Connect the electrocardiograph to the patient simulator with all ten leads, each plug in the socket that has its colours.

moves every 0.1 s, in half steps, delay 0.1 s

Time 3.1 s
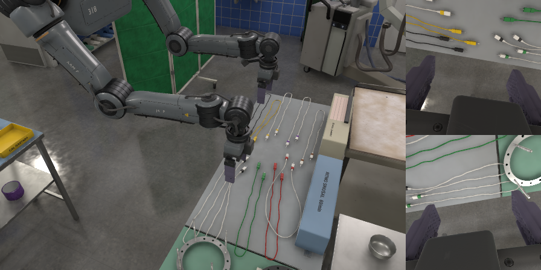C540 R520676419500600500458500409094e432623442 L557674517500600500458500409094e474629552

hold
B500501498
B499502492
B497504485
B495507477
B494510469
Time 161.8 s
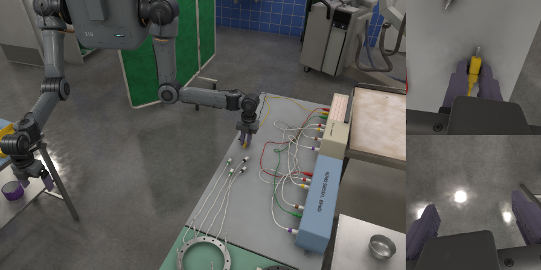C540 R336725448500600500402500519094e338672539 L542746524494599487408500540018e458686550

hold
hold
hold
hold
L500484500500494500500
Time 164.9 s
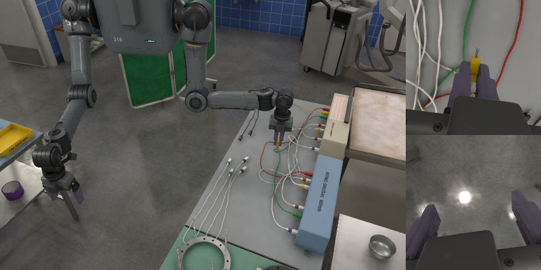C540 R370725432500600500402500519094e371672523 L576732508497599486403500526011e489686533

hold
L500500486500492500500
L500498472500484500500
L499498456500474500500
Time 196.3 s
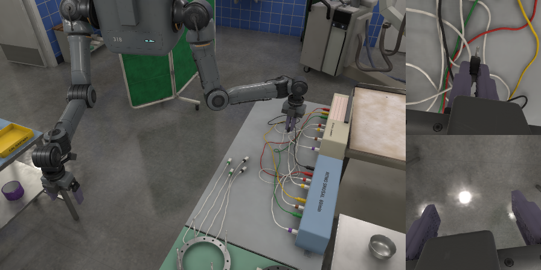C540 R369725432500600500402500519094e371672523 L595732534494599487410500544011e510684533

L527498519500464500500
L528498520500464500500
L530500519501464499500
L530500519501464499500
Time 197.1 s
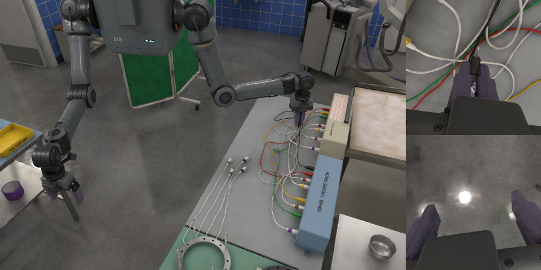C540 R369725432500600500402500519094e371672523 L608732542501599486401500490011e518682538

L528500517500464500500
L530498519501464499500
L528498520501464499500
L527500519500466500500
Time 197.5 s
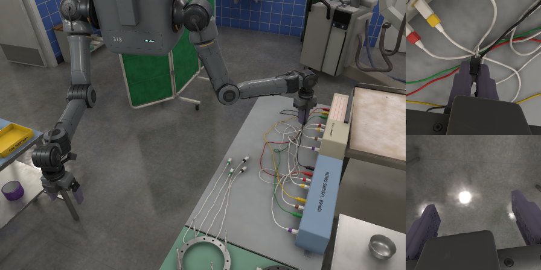C540 R369725432500600500402500519094e371672523 L614731546505599487407500463011e522681540

L528498517500466500500
L528498517500464500500
L528498517500464500500
L527500519500464500500
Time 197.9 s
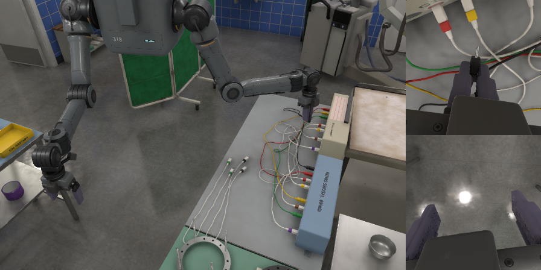C540 R369725432500600500402500519094e371672523 L620731550508599489421500439011e527679542

L528498520501464499500
L530500519501464499500
L530504516500464500500
L535512513500466500500
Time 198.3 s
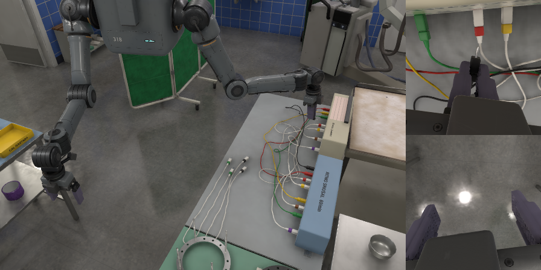C540 R369725432500600500402500519094e371672523 L626731554511599492441500419011e532677544

L538522510500470500500
L533526502500480500500
L524524496500490500500
L511514497
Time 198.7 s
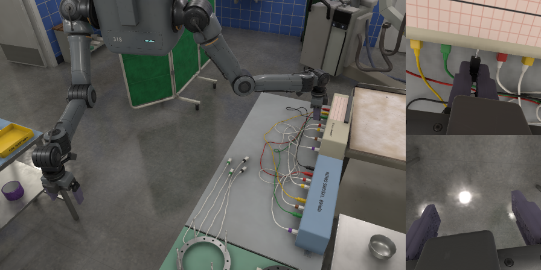C540 R369725432500600500402500519094e371672523 L634736556512599494457500410011e539673544

L503504500
hold
hold
hold
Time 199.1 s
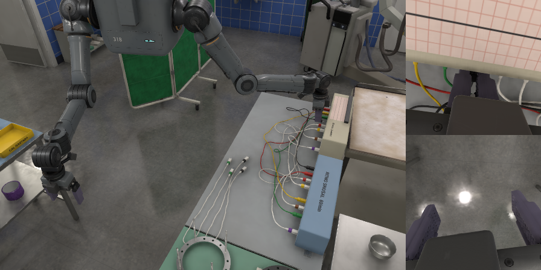C540 R369725432500600500402500519094e371672523 L635737556512599494458500409011e540672544

hold
L497500500
hold
L499502501
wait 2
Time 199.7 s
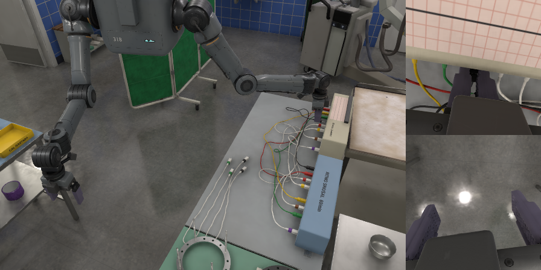C540 R369725432500600500402500519094e371672523 L634738556512599494458500409011e539673544

hold
L507498496
L516498493500500497500
L518496493
L516498493499500499500
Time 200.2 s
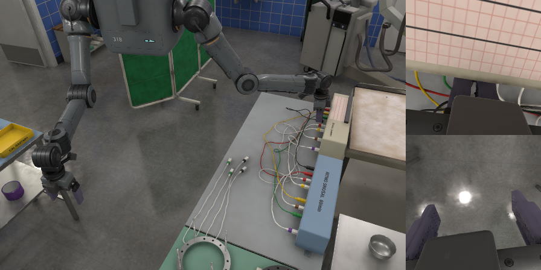C540 R369725432500600500402500519094e371672523 L637737555513599494458500409011e541671544

L516496493
L517496492499500496500
L518496490
L521494490499500496500
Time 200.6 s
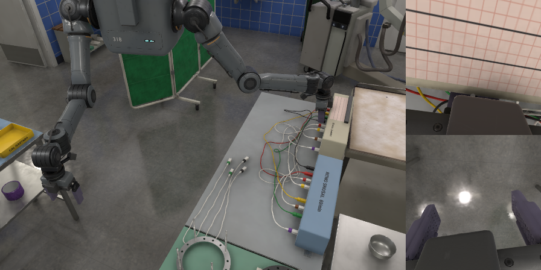C540 R369725432500600500402500519094e371672523 L638737554513599494458500409011e543670543

L526492489497500494500
L527492487
L523492489
L521492490
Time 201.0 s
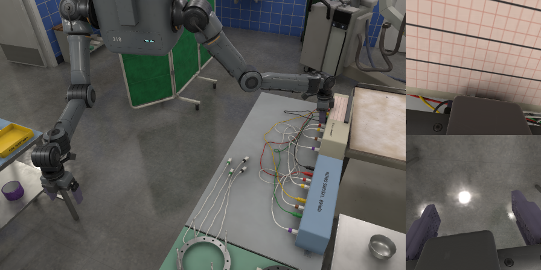C540 R368725433500600500402500519094e371672523 L639737553513599493458499409011e545668543

L510496496500502494500
L499498501501502499500
L496500501
hold
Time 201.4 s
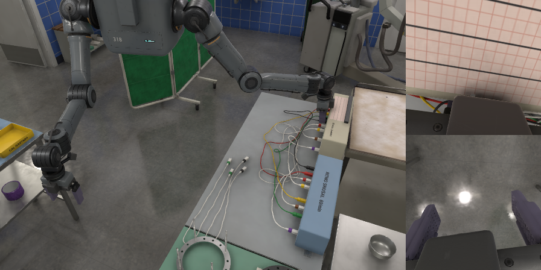C540 R369725432500600500402500519094e371672523 L639737553514599494458500409011e544670543

hold
L497500500500500500510
L497500500500500500507
hold
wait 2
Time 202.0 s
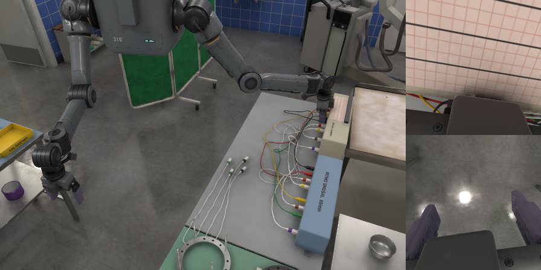C540 R369725432500600500402500519094e371672523 L639737553514599494458500409016e543670543

hold
L499496501
L494480503
L486464503500498500500
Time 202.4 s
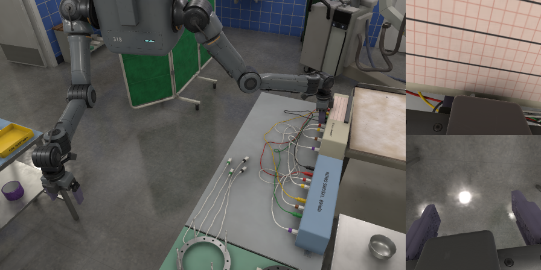C540 R369725432500600500402500519094e371672523 L639736554514599494458500409018e542670543

L469462494499492501500
L451468481499486501500
L430484465497478503500
L414498453494470503500
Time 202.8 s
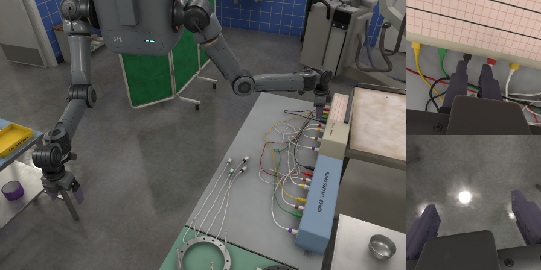C540 R369725432500600500402500519094e371672523 L630729551514599494465500406018e532677543

L407502448496468501500
L404502448496468501500
L404502448494466503500
L406502447494466503500
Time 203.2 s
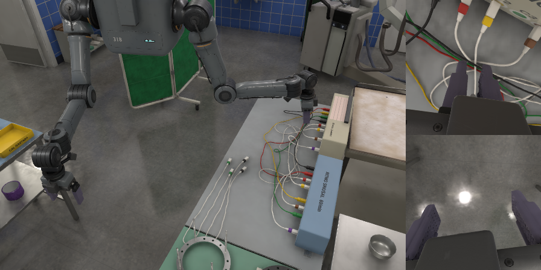C540 R369725432500600500402500519094e371672523 L613729542515599494485497401018e517683543

L406502447496466501500
L404504448496466501500
L406504450496466501500e443502550
L407502448496466501500
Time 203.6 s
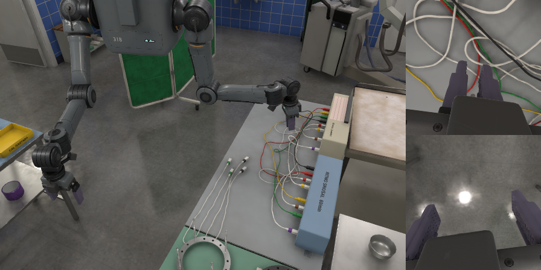C540 R369725432500600500402500519094e371672523 L589729529516599495515492401018e496686552

L408500450496466499500
L408500450496468499500
L407502448494468500500
L409500447494466500500
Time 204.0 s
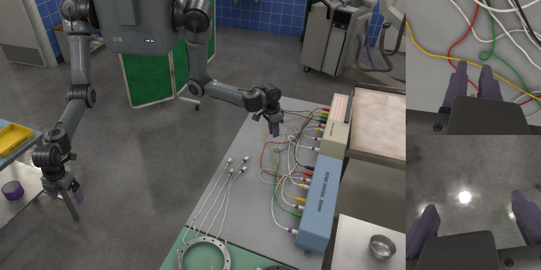C540 R369725432500600500402500519094e371672523 L569729517518598496539489409018e491684568

L409500447496466499500
L411500450496468499500
L416500454497470500500
L425500458497474500500
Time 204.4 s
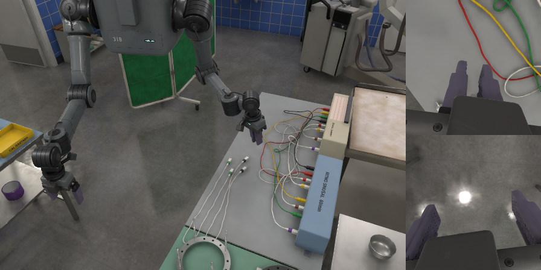C540 R369725432500600500402500519094e371672523 L548729506520598497560485422018e509677582

L448502470499482499500
L466500480497488500500
L485500490
hold
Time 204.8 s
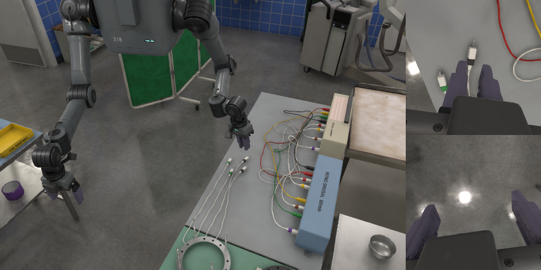C540 R369725432500600500402500519094e371672523 L538729501521598499570484430018e521674581

hold
hold
hold
L503516497506500503500
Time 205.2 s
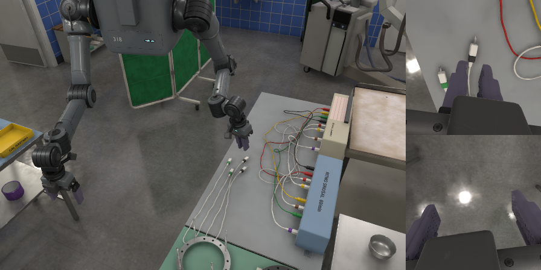C540 R369725432500600500402500519094e371672523 L538729500521598498570484430018e521674581

L504536493511500509500
L506554489514500514500
L507564490515498516500
L504556496510498510500
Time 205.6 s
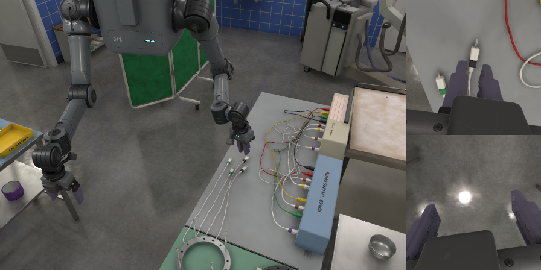C540 R369725432500600500402500519094e371672523 L539736499515599505571493430018e515678575

L503540500504500504500
L503522503
L501506501
hold
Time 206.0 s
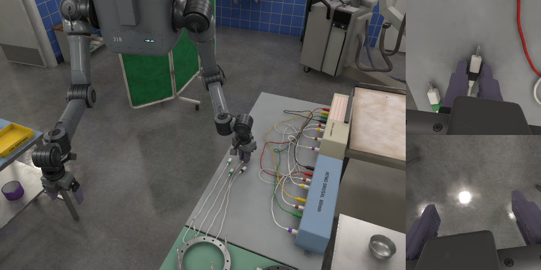C540 R369725432500600500402500519094e371672523 L539746498509599510571501430018e506683568

L500500500500500500482
hold
L500500500
hold
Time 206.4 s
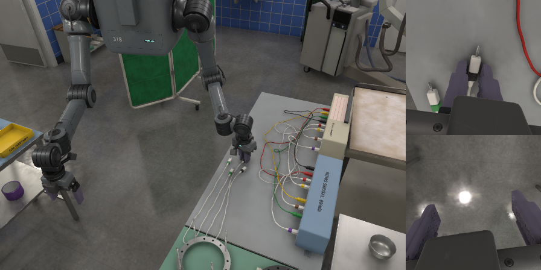C540 R369725432500600500402500519094e371672523 L539746498509599510571501430011e506683568

hold
hold
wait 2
L503484500500506500500
L506466500500514500500
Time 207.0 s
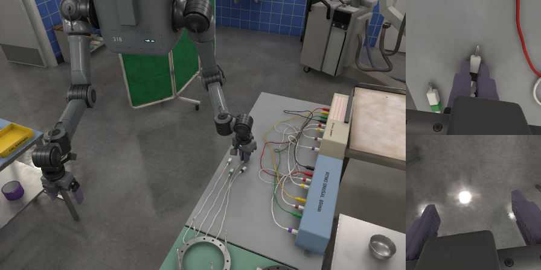C540 R369725432500600500402500519094e371672523 L539744498510599510570501429011e507682569

L518456504500524500500
L534456509500530500500
L552468513500534500500
L569482516500534500500
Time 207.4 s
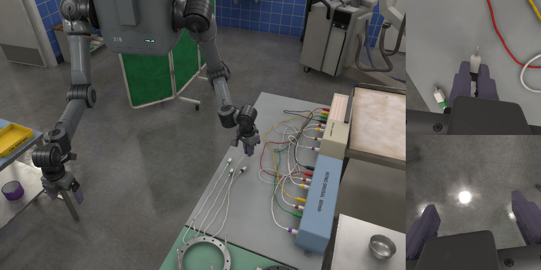C540 R369725432500600500402500519094e371672523 L545736500512599508556500417011e512680573

L578490519500534500500
L579494520501536499500
L580494522501536499500
L580494522500536500500
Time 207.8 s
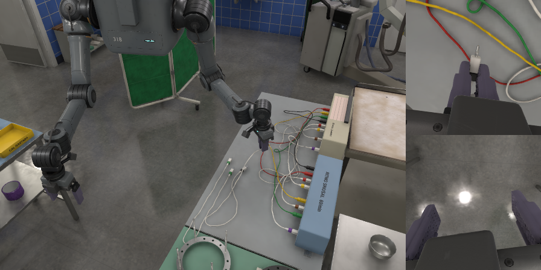C540 R369725432500600500402500519094e371672523 L564734505513599505529501404011e503683567

L582494520499536499500
L580494519500536497500
L580494519501536499500
L582494520501534499500
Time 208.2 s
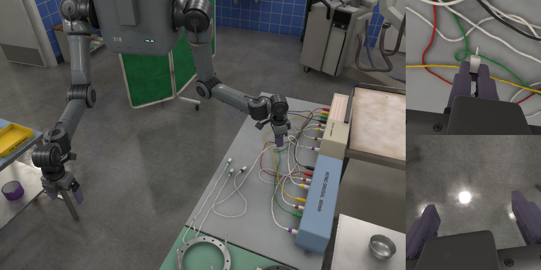C540 R369725432500600500402500519094e371672523 L582733509514599501502500400011e501686555

L580494522500534500500
L579494520500536500500
L579494520500536500500
L580496519501534499500
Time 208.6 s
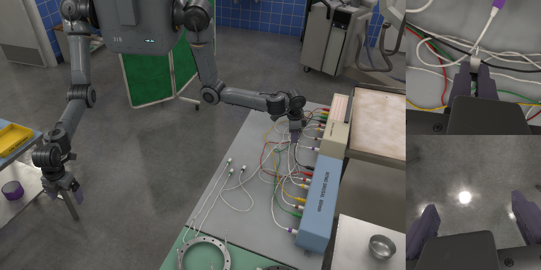C540 R369725432500600500402500519094e371672523 L599732514513599497475500403011e509685544

L576506512500530497500
L568518506499524499500
L548526500500514500500
L530524496
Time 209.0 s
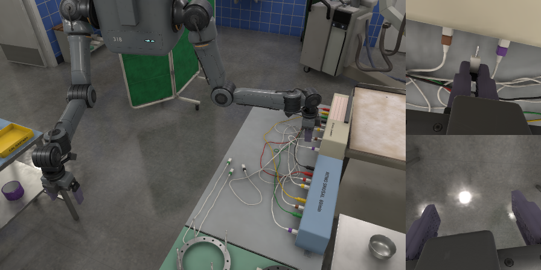C540 R369725432500600500402500519094e371672523 L614735516512599494458500409011e519682536

L513516496
hold
hold
hold
L504500499499500499500
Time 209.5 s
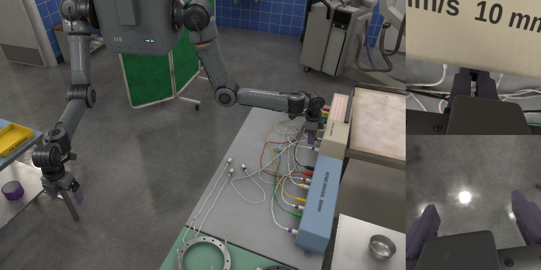C540 R369725432500600500402500519094e371672523 L616737515513599495458500409011e521681535

L509500494
L514500492499500499500
L516498493
L516498493499500499500
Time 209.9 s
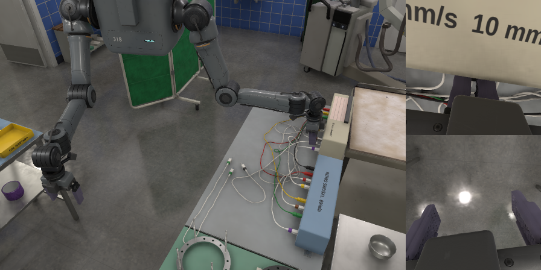C540 R369725432500600500402500519094e371672523 L617737514513599494458500409011e522680534

L517496492499500496500
L518494493
L520494492499500496500
L524492490497500494500
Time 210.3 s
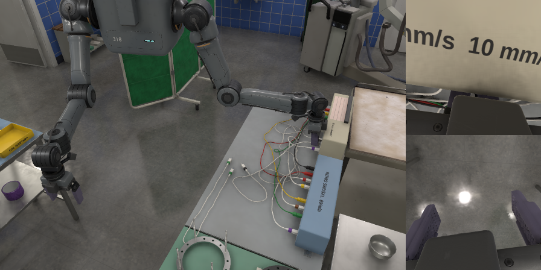C540 R369725432500600500402500519094e371672523 L619737513513599493458500409011e524679533

L524492490
L521492490499500493500
L520492492
L509494497499500496500
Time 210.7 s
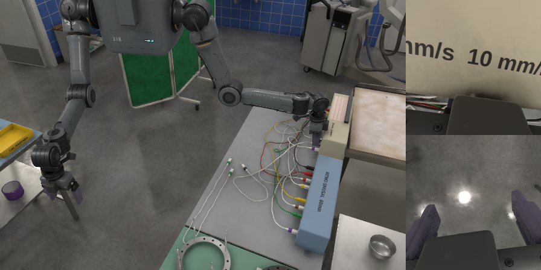C540 R368725433500600500402500519094e371672523 L620737513513599493458500409011e525679533

L497498503501500499500
L494498503
L494498503500500500500
hold
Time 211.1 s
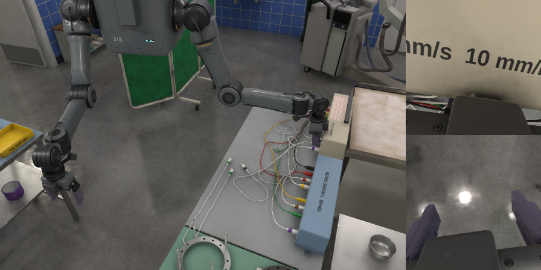C540 R369725432500600500402500519094e371672523 L620737513514599494458501409011e524679533

hold
L496498501500500500510
L496498501500500500507
hold
hold
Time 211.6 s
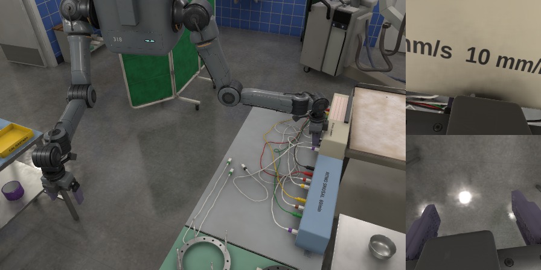C540 R369725432500600500402500519094e371672523 L620737513514599494458500409011e524679533

hold
hold
L496490501
L490472504
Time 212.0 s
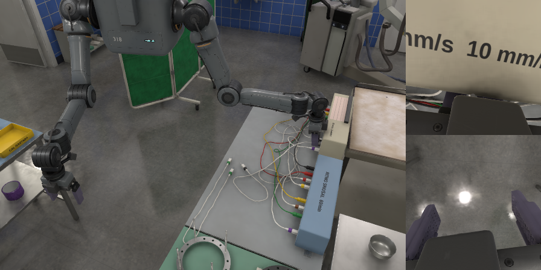C540 R369725432500600500402500519094e371672523 L619737513514599494458500409018e523680534

L484464501499492501500
L476466496499478501500
L468476487500470503500
L465488481499466504500
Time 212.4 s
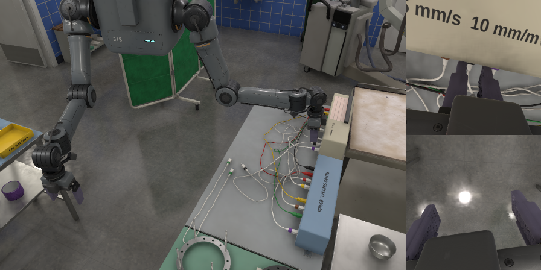C540 R369725432500600500402500519094e371672523 L615730513514599495468500405018e520681537

L468496481497464503500
L469500480497462503500
L469502480497462503500
L470500481499464501500
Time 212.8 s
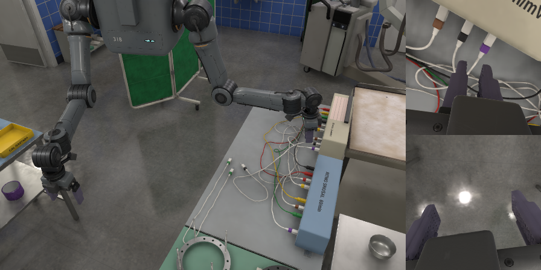C540 R369725432500600500402500519094e371672523 L609729509513599496491498400018e518682539

L469500480499464501500
L469500480497464503500
L469500480497464503500
L469500480496464501500
